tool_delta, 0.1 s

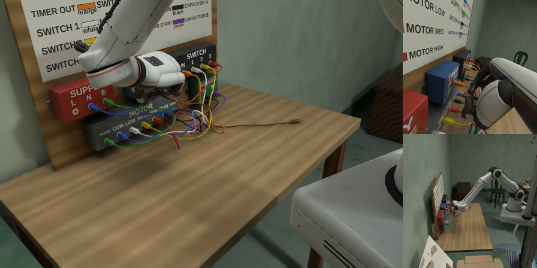R -137 340 856, -11 83 54, 68 -34 65, 0, tips 25 52 154, 26 79 157, 10 65 87, -15 62 78, -32 60 71. Base. Camera 497, -2 48 88, 100 4 0

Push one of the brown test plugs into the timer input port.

R500500500t502508497i501491495m499499501r500500500l501500501 B500500500
